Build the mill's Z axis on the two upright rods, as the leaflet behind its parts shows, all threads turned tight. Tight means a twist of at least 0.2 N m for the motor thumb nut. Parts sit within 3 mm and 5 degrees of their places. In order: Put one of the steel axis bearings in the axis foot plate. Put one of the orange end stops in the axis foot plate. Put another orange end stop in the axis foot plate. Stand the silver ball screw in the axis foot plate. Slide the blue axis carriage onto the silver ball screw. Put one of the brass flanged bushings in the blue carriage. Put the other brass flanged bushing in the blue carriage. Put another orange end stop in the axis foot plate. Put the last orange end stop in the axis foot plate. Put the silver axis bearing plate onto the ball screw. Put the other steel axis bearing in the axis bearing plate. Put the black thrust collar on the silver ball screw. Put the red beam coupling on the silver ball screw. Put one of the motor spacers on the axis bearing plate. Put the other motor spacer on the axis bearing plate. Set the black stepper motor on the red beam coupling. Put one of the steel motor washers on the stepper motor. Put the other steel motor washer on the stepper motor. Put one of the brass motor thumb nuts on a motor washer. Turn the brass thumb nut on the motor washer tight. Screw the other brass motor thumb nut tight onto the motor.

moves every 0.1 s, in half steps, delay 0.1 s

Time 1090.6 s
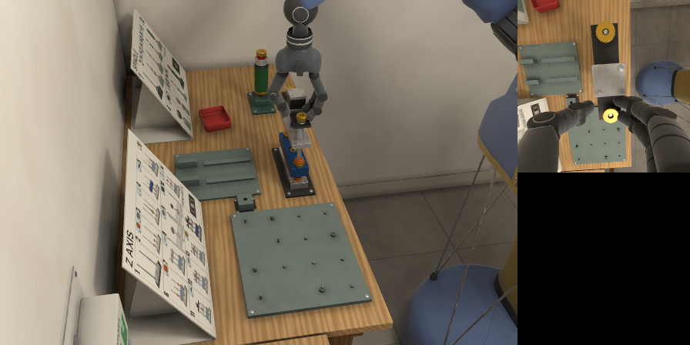C540 R527682530501600500600499503035t500473677i515531679m485531679e571565624

R559498476i500489498m500496499e505498506
R551498542m500499500e525504557
R517496580i500498499e530512577
R471498564e512514546
R446500521t500510498i500501500e489512498
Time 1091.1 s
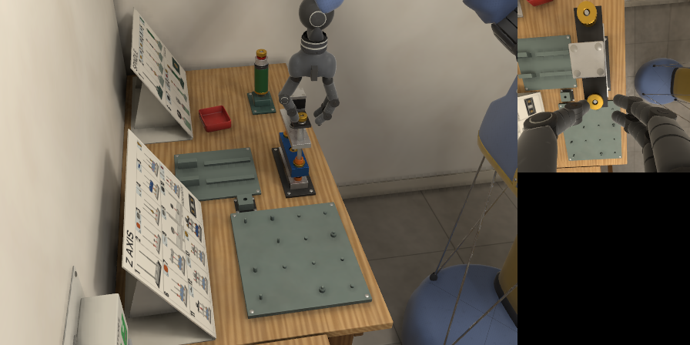C540 R534682534499600500600501503036t500467678i515525678m485525678e575566633

R454498455e471502447
R487498415t500501499e468496429
R532498432m500490498e483496460
R559498476t500499500i500489498m500496499e503498508
R549498543m500499500e523506558
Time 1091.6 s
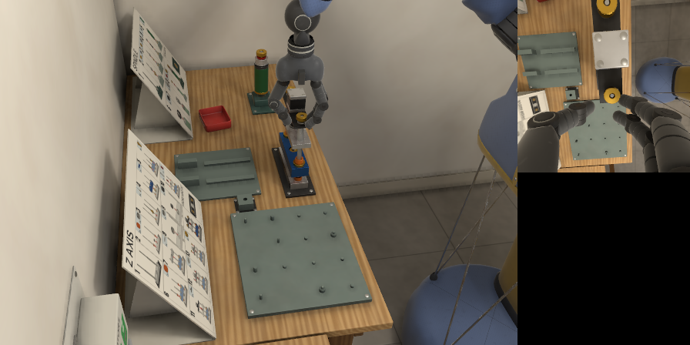C540 R532682524500600501600500503031t500473676i515528679m485525678e571565623

R517496580i500498500e530512577
R471498564e513516545
R444500519t500510498e490512497
R454498455e471502447
R487498415t500501500e468494429
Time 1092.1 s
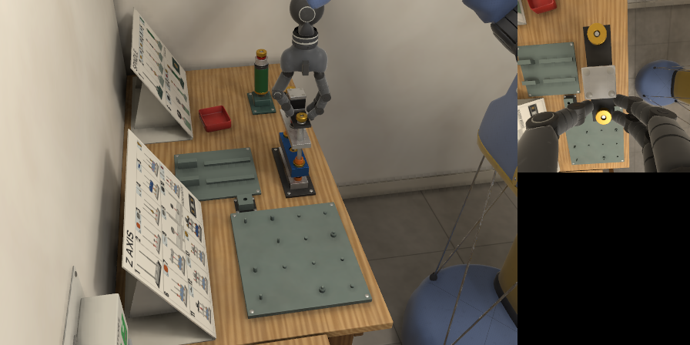C540 R528682534500600500600500503034t500473677i515525678m485534680e572566628

R533498433m500490497e483496460
R557498473e502500506
R533498525i500494498m500499499e513506538
R493496550i500498499m500501500e513510545
R480498537e507510530
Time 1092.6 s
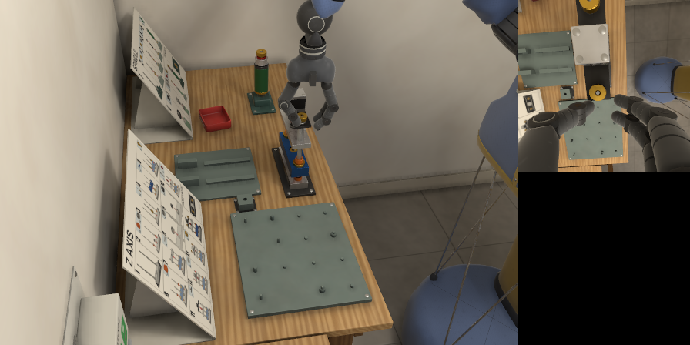C540 R534682528499600501600501503030t500473677i515525678m485525677e572566628

Ri500501501e500506510
R502498496
hold
R503496498500500500500
hold
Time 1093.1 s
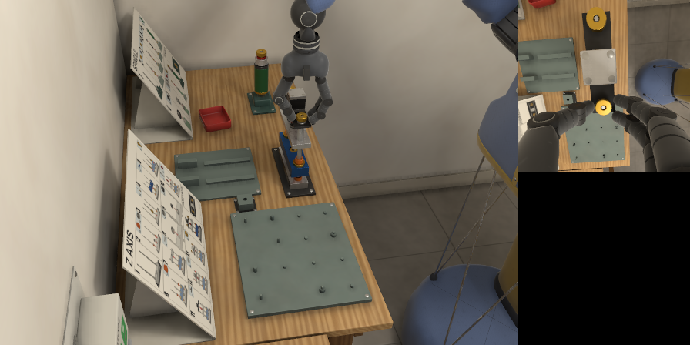C540 R532682531500600500600500503031t500473677i515526679m485525678e573566629

R509498508
R525498524
R512496526
R471496514i500500499
R452498479t500503499e481502467
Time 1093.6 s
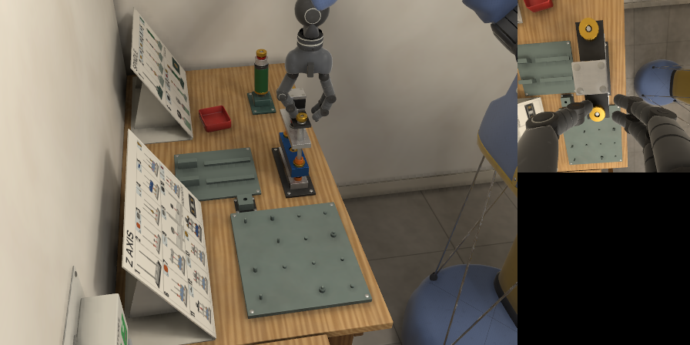C540 R533682535500600500600500503032t500472677i515526679m485525678e574567632

R472500431t500501500e470494433
R510498423m500493499
R549498449i500494499m500494499
R556498508i500491499m500498500
R534496567i500497500
